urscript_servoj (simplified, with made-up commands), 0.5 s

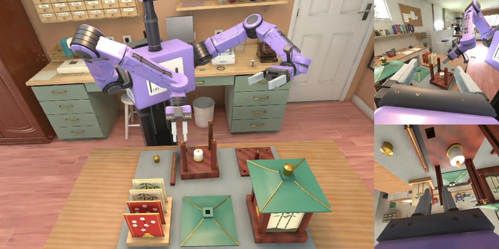R joints 145 16 48 125 64 83 -79, 458 -123 163, 59 -34 -73, 50 86 0, 29. L joints 139 53 28 87 56 -89 87, 514 206 316, 1 -100 -6, -97 0 -24, 94. Torso joints 740. Base. Camera 1050 -403 733, -70 37 -61, 51 86 -7
right: servoj([2.5364, 0.2837, 0.8339, 2.1737, 1.1207, 1.4452, -1.3769])
right: rq_move(177)
left: servoj([2.4221, 0.9289, 0.4835, 1.5247, 0.9800, -1.5506, 1.5144])
left: rq_move(0)
set_torso([0.740])
set_base([0.000, 0.000, 0.0000])

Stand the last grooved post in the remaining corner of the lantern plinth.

right: servoj([2.3777, 0.4502, 0.7462, 2.1794, 1.1483, 1.3043, -1.4127])
left: servoj([2.4224, 0.9298, 0.4833, 1.5244, 0.9800, -1.5519, 1.5151])
set_base([0.000, 0.000, -0.0001])
